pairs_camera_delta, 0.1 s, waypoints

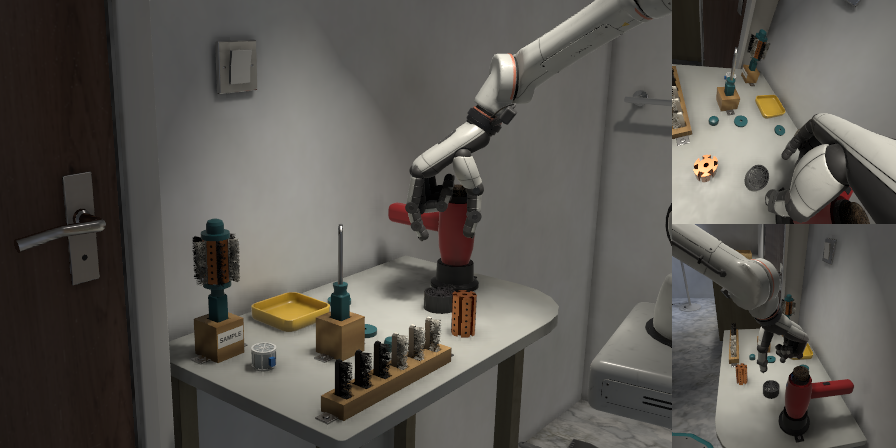R 200 8 1487, 10 98 19, -98 7 16, 38, tips 21 26 177, 22 108 178, 9 61 105, -14 57 94, -30 56 84. Camera 546, 0 -97 -26

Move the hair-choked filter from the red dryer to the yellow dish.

position x=+36 y=-95 z=+29 rotation rx=-13.0 ry=+22.8 rz=+13.7 grip=-3 thumb thumb_x=+0 thumb_y=+1 thumb_z=-1 index index_x=+0 index_y=-3 index_z=+0 middle middle_x=+0 middle_y=+0 middle_z=+1 ring ring_x=+0 ring_y=+0 ring_z=+1 little little_x=+0 little_y=+0 little_z=+1
